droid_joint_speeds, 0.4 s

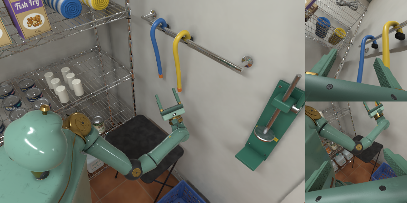R joints 69 47 -28 130 -85 81 -43, 359 -75 1151, -10 91 -40, 99 12 3, 110. L joints 54 -12 51 80 -20 89 80, 436 516 1100, -41 57 71, 89 41 19, 78. Torso joints 260. Camera 429 -278 1826, -5 71 -70, 100 8 1

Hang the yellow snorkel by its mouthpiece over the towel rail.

[-0.01, 0.00, 0.00, 0.00, 0.00, 0.00, -0.01, 0.00, -0.26, -0.11, -0.14, 0.19, 0.11, 0.08, -0.09, 0.29, 0.001]
